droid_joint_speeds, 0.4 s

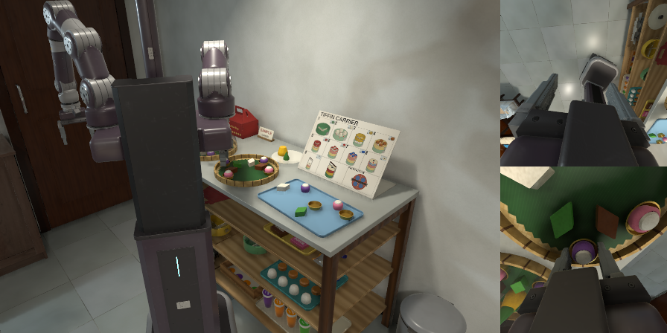R joints 8 59 44 62 0 15 100, 440 -239 43, -1 0 -100, -95 30 1, 51. L joints 35 21 26 116 0 17 -20, 314 365 269, 0 0 -100, 27 -96 0, 94. Torso joints 887. Base. Camera -1199 -86 790, 89 -15 -43, -18 -98 -3

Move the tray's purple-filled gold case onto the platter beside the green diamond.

[0.00, 0.13, -0.03, -0.10, 0.00, 0.00, 0.00, 0.47, 0.00, 0.00, 0.00, 0.00, 0.00, 0.00, 0.00, 0.00, 0.000, 0.000, 0.000, 0.000]
